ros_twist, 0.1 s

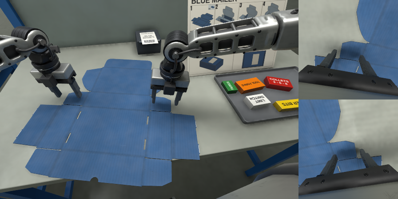R 415 -182 32, 2 5 -100, -39 -92 -5, 70. L 555 146 33, -2 -5 -100, -39 -92 5, 70. Base. Head -18 50. Camera 114 -24 436, 61 -20 -77, -31 -95 0

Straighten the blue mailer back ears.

right_twist: {linear: {x: -0.001, y: 0.003, z: -0.047}, angular: {x: 0.00, y: 0.00, z: 0.00}}
right_gripper: {position: 0.070}
left_twist: {linear: {x: 0.000, y: -0.002, z: -0.048}, angular: {x: 0.01, y: 0.02, z: -0.05}}
left_gripper: {position: 0.070}
cmd_vel: {linear: {x: 0.000, y: 0.000}, angular: {z: 0.00}}
head: {pan: 0.00, tilt: 0.00}
